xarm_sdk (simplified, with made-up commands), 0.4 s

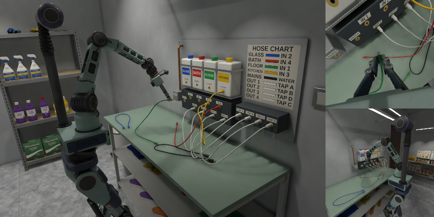R 611 66 268, 42 -20 -88, -42 -91 0, 15. Base. Camera -203 -1215 700, 48 82 -32, 85 -53 -6
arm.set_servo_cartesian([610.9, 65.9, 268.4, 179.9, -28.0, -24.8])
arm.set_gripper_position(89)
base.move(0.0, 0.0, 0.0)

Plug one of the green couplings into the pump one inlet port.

arm.set_servo_cartesian([649.7, 35.3, 296.1, 180.7, -28.2, -8.8])
arm.set_gripper_position(47)
base.move(0.2, 0.0, 0.0)
